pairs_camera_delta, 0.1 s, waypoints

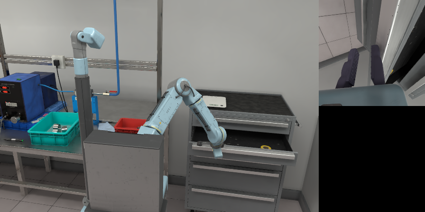R 329 265 1658, 11 57 81, -12 -80 58, 23. Base. Camera 899, 1 -94 -35

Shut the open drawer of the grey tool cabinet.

position x=+15 y=-28 z=+71 rotation rx=-1.8 ry=-0.1 rz=+0.6 | base forward=+0 left=+0 turn_left=+0.0
